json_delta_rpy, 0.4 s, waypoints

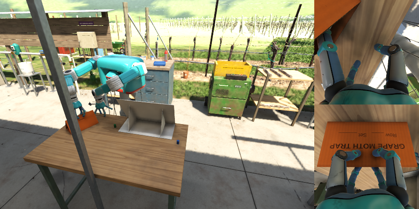R 510 11 95, 3 20 -98, -59 79 14, 40, tips 0 -27 123, 27 0 123, 0 27 123, -27 0 123. L 328 47 31, -3 1 -100, -19 -98 0, 50, tips 0 32 123, 95 0 110, 0 -31 123, -96 0 109. Base. Camera 1036 1110 762, -73 -49 -48, -56 83 -1

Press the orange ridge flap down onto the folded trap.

{"right": {"position": {"x": 0.0, "y": -0.1, "z": -1.9}, "rotation": {"roll": 0.0, "pitch": 0.0, "yaw": -0.1}, "grip": 0.31, "thumb": {"thumb_x": 0.0, "thumb_y": -0.2, "thumb_z": 0.1}, "index": {"index_x": -0.1, "index_y": 0.0, "index_z": 0.2}, "middle": {"middle_x": 0.0, "middle_y": -0.8, "middle_z": 0.4}, "ring": {"ring_x": 0.3, "ring_y": 0.0, "ring_z": 0.0}}, "left": {"position": {"x": -1.7, "y": 0.6, "z": -9.5}, "thumb": {"thumb_x": 0.0, "thumb_y": -0.4, "thumb_z": -0.1}, "index": {"index_x": 1.7, "index_y": 0.0, "index_z": -1.7}, "middle": {"middle_x": 0.0, "middle_y": 0.7, "middle_z": -0.1}, "ring": {"ring_x": 0.4, "ring_y": 0.0, "ring_z": 0.4}}, "base": {"forward": 0.1, "left": 0.0, "turn_left": 0.0}}
